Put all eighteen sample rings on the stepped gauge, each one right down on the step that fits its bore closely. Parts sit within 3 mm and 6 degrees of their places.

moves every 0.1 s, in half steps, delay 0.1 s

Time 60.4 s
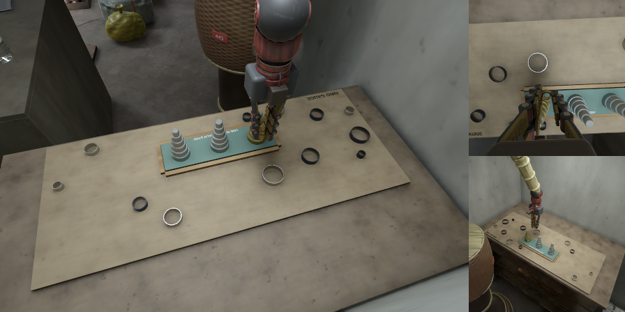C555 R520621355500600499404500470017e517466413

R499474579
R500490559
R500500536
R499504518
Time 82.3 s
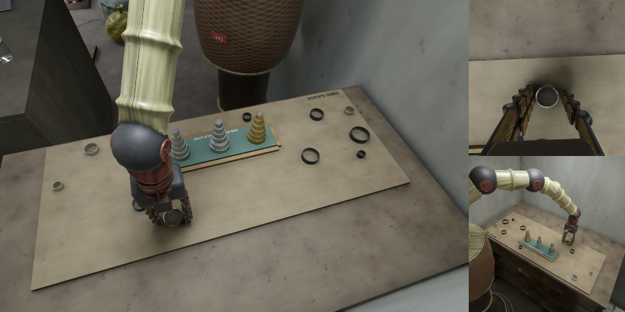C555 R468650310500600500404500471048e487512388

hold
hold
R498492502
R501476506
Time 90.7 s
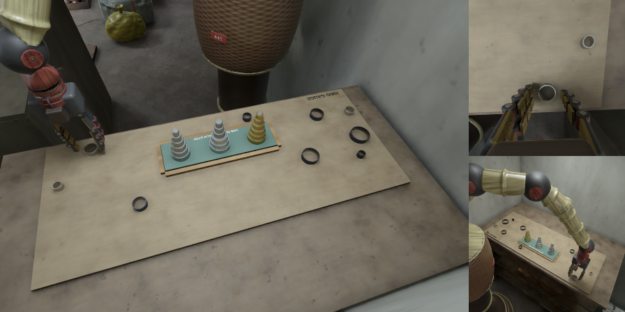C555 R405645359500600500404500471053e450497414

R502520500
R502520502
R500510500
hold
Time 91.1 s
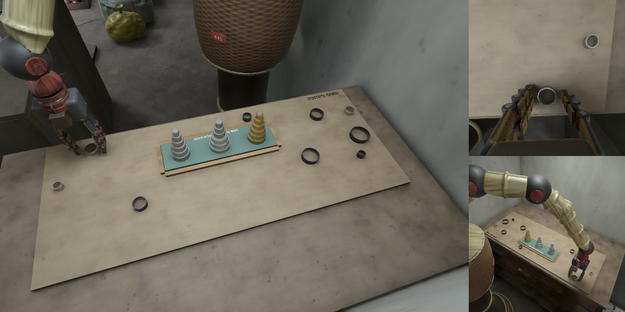C555 R405649358500600501404500471053e449500413

R503498504
hold
hold
hold
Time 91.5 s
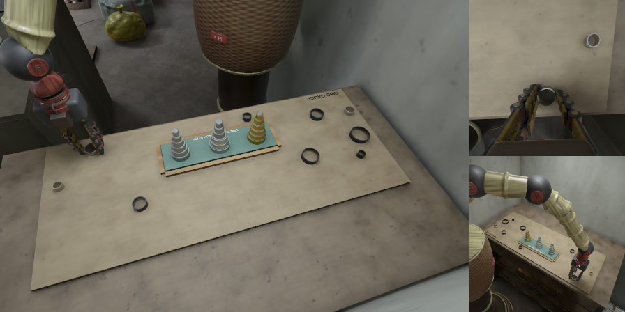C555 R406649359500600500404500471036e449501413

R500494502
R502476502
R509454503
R523428502
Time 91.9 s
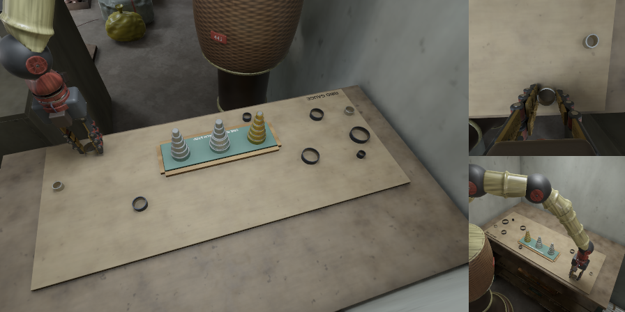C555 R406647358500600500404500471035e449500413

R541412505
R562412506
R580424505
R592442507
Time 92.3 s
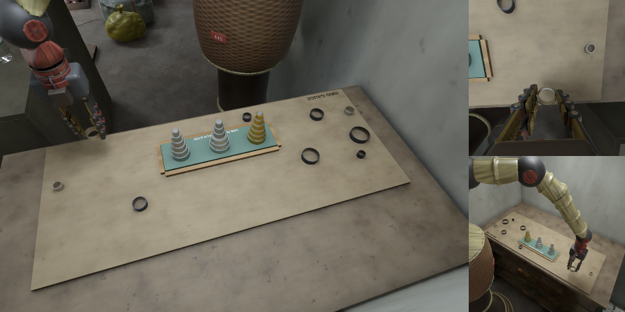C555 R415631359500600500404499471035e456485416

R598452506
R603462507
R605468507
R607470509
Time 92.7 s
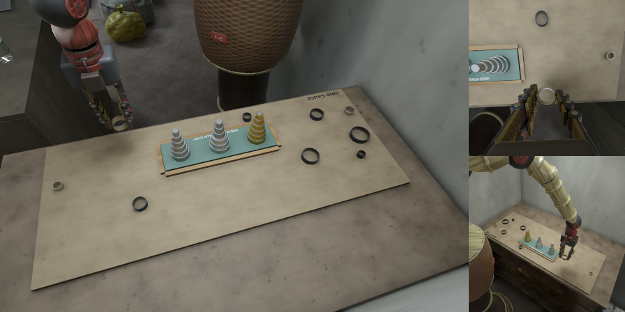C555 R436622360499600500404499471035e468472418

R607472509
R607474511
R605474509
R605474509
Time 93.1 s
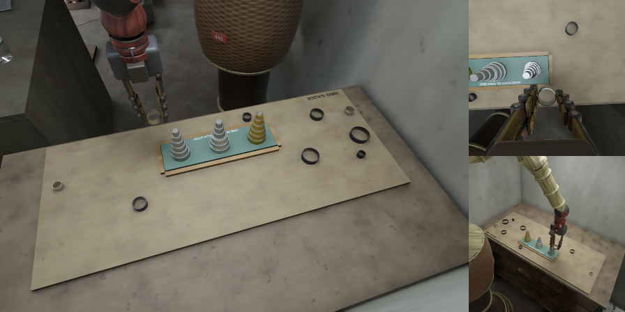C555 R458617361499600500404499471035e481464420

R605474509
R607476509
R605480509
R595492509
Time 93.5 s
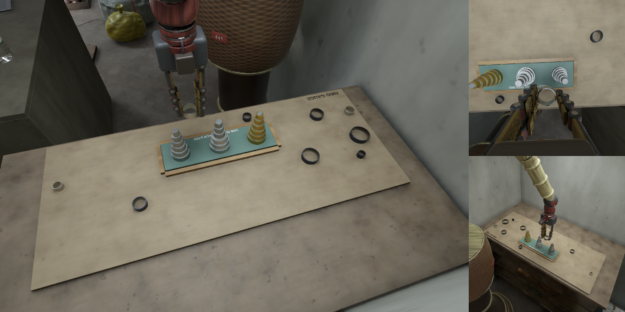C555 R480612362499600500404499471035e494458422

R578510507
R549536504
R521554503
R504552501
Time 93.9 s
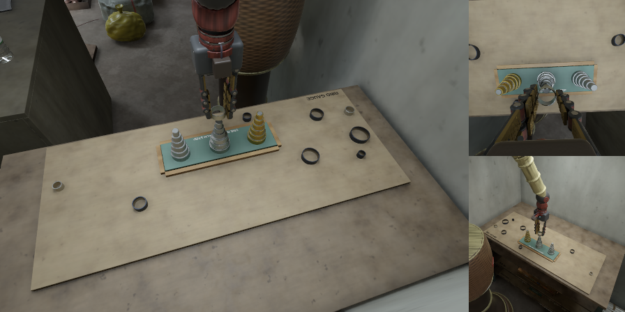C555 R494616363499600501404500471035e502459421

R498536502
R499516504
hold
hold
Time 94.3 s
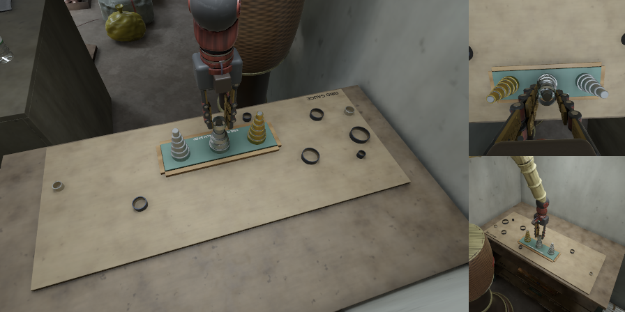C555 R494624363500600500404500471035e502464417

hold
hold
hold
hold
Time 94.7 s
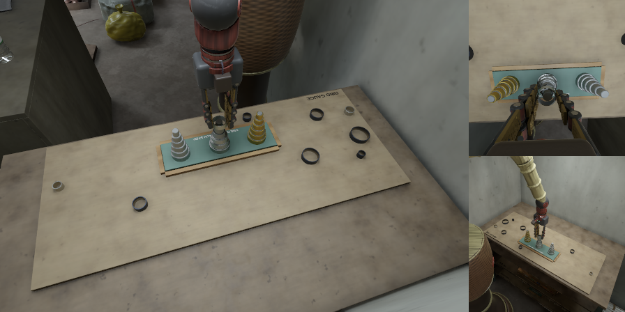C555 R494623363500600500404500471035e502464417

R497496505
hold
hold
hold
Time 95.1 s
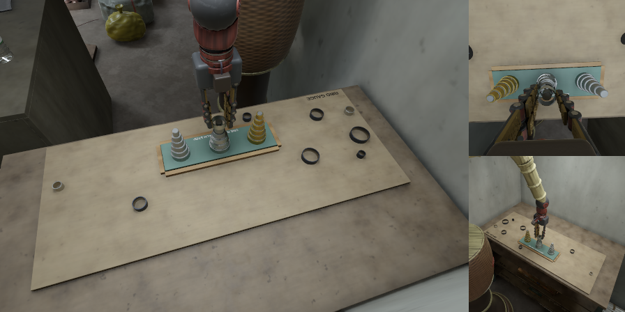C555 R494623363500600500404500471035e502464417

R500510502
R500524502
R498524502
R498514502
R498508502
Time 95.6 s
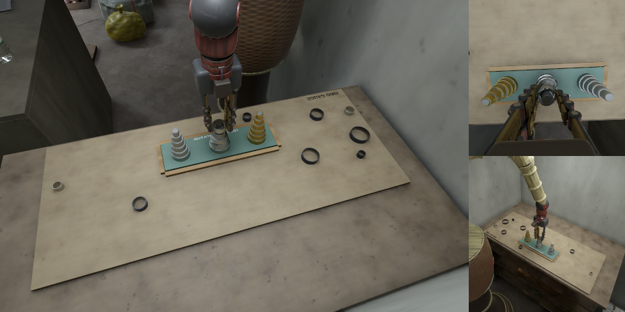C555 R494628363500600501404500471035e501467414

R501508504
R501506504
R500506502
R498510502
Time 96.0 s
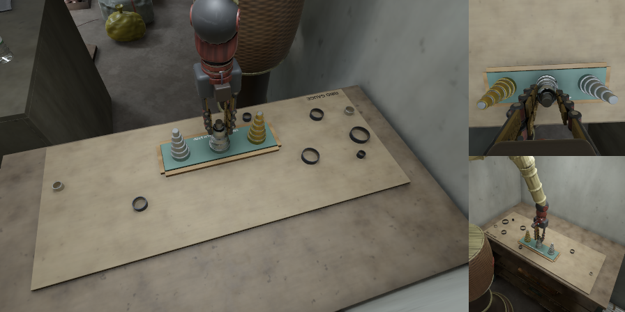C555 R494630363500600500404500471035e501469413

R498514502
R498512502
R498506502
hold
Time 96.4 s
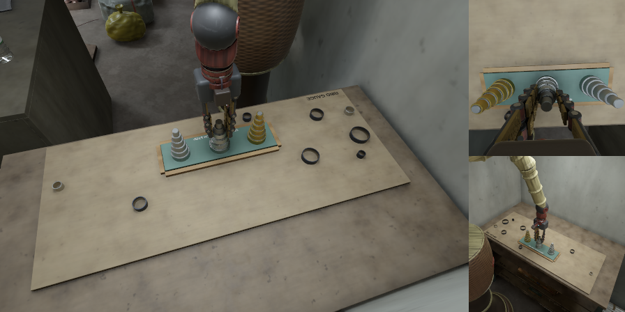C555 R494633363500600501404500471035e501471412

hold
R501500504498500500511
hold
hold
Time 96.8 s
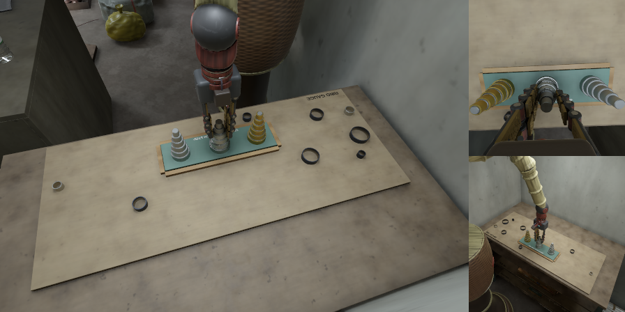C555 R494633363500600500404500471035e501471412

hold
hold
hold
R499482504
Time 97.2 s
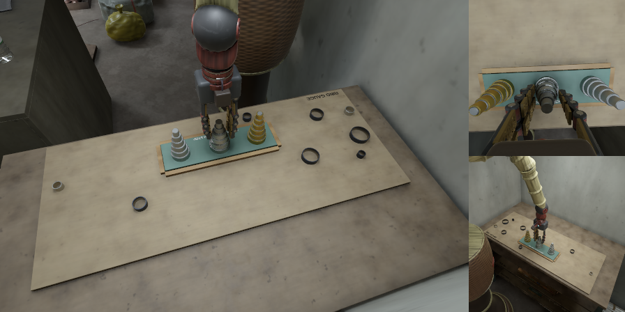C555 R494634363500600500404500471046e501471412

R498462502
R500432502
R503406504
R516402510
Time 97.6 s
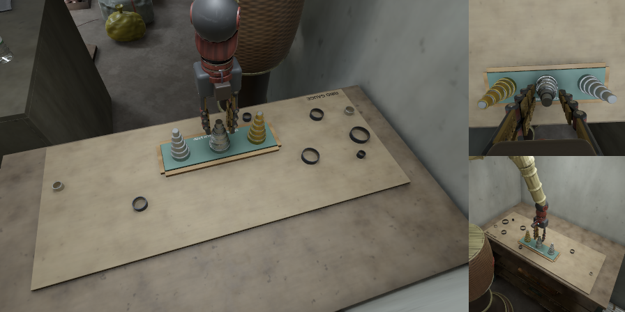C555 R494627363500600500404500471046e502466415

R535420516
R563454528
R589484534
R602510542
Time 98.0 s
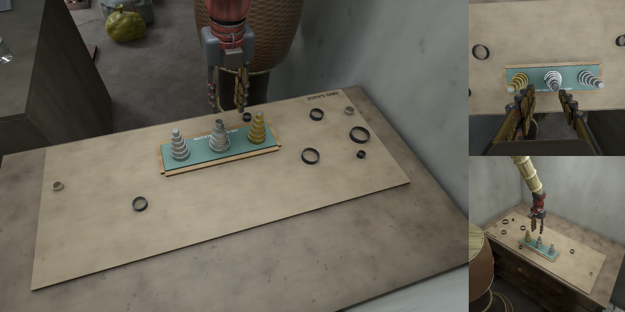C555 R501611366500600499404499471046e507455425

R605520543
R605526545502500498500
R605526543
R603526544
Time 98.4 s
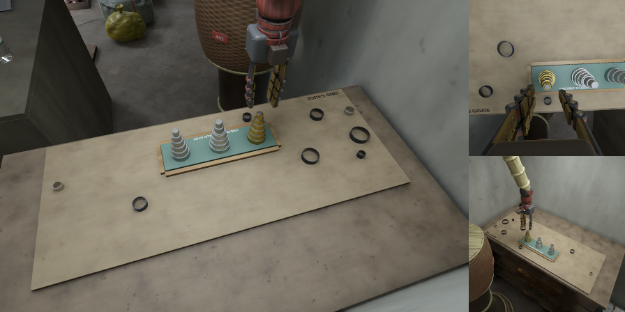C555 R523615373499600500404499471046e518455426

R603526546
R605528545
R607528545
R607526543
